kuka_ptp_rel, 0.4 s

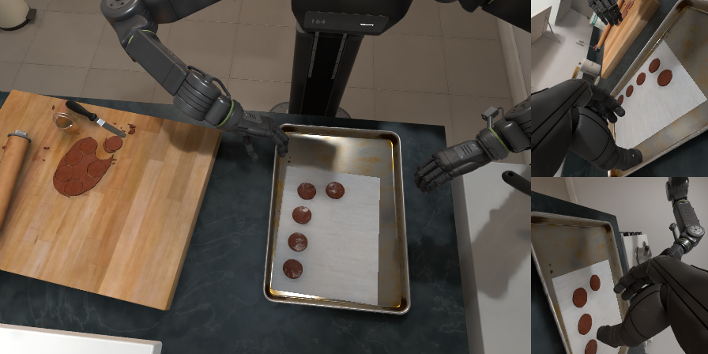R joints 70 66 -67 116 -65 56 99, 461 -156 1057, 43 25 -86, -37 93 9, 43, tips 13 11 105, 18 68 106, 3 67 106, -11 68 102, -23 70 92. L joints 75 71 -73 115 105 -47 -49, 495 199 1057, 35 -11 -93, -17 97 -18, 44, tips 13 -11 105, 18 -67 105, 3 -68 105, -11 -68 102, -23 -69 92. Torso joints 754. Camera 773 -121 1721, -36 -5 -93, -10 100 -1

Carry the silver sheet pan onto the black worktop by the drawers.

END
